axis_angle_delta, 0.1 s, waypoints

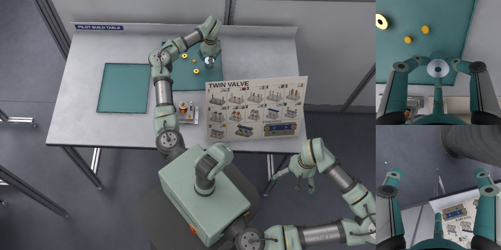R 356 -140 185, 0 0 -100, 0 100 0, 142, tips 0 -82 147, 71 41 147, -71 41 147. L 511 542 68, 0 0 -100, 100 -7 0, 40, tips 0 27 146, 25 -15 146, -24 -14 146. Base. Camera -201 -233 1436, 27 37 -89, 79 -62 -2

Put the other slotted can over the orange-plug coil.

right position: 0.0 0.0 0.1; rotation: 0.63 -0.78 -0.06 0.1
left position: -10.6 -0.6 5.0; rotation: -0.01 0.01 -1.00 20.0; gripper: 2.5; thumb: 0.0 -1.3 -0.5; index: -1.7 1.0 -0.8; middle: 1.6 0.9 -0.7
base: 0.0 0.0 0.0
